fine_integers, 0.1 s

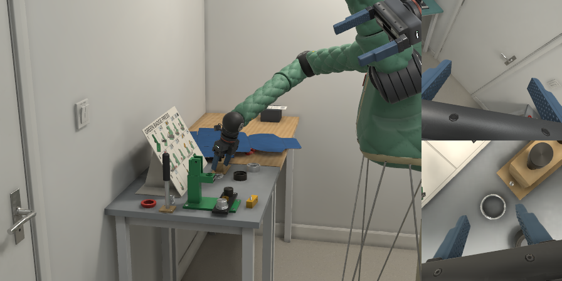R 713 -330 61, 30 -17 -94, -49 -87 0, 66. L 219 761 705, 88 25 -40, 41 -82 41, 110. Base. Camera 235 1937 842, 21 -94 -28, -98 -22 -1
71326,-33016,6142,29067,-7695,5157,6639,21897,76055,70459,23802,9091,16570,11000,0,0,0

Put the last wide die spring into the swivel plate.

71833,-33579,4289,28968,-7806,5296,6639,21887,76059,70463,23802,9096,16564,11000,-1,0,-1
